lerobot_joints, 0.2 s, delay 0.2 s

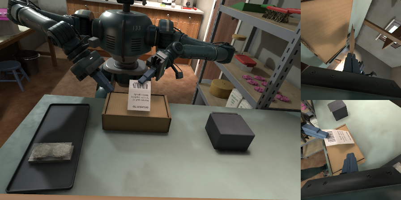R joints 112 30 -106 84 -47 49 -36, 547 -4 143, 16 68 -72, 97 -22 1, 0. L joints 87 63 -81 130 -132 39 156, 492 104 151, 72 -59 -36, 46 1 89, 0. Torso joints 224. Base. Camera 1079 90 463, -83 8 -55, 2 99 11
{"right_j1.pos": 112.2, "right_j2.pos": 29.7, "right_j3.pos": -106.3, "right_j4.pos": 83.9, "right_j5.pos": -46.9, "right_j6.pos": 49.0, "right_j7.pos": -35.6, "right_grip.pos": 0, "left_j1.pos": 87.1, "left_j2.pos": 62.7, "left_j3.pos": -80.9, "left_j4.pos": 130.1, "left_j5.pos": -131.8, "left_j6.pos": 38.7, "left_j7.pos": 156.3, "left_grip.pos": 0, "t1.pos": 224.1, "forward.pos": 0.0, "left.pos": 0.0, "turn_left.pos": 0.0}

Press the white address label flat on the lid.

{"right_j1.pos": 111.3, "right_j2.pos": 26.3, "right_j3.pos": -106.4, "right_j4.pos": 81.6, "right_j5.pos": -47.1, "right_j6.pos": 47.7, "right_j7.pos": -34.8, "right_grip.pos": 4, "left_j1.pos": 76.6, "left_j2.pos": 63.5, "left_j3.pos": -76.7, "left_j4.pos": 132.9, "left_j5.pos": -140.3, "left_j6.pos": 38.7, "left_j7.pos": 158.4, "left_grip.pos": 1, "t1.pos": 223.1, "forward.pos": 0.1, "left.pos": -0.1, "turn_left.pos": 0.0}
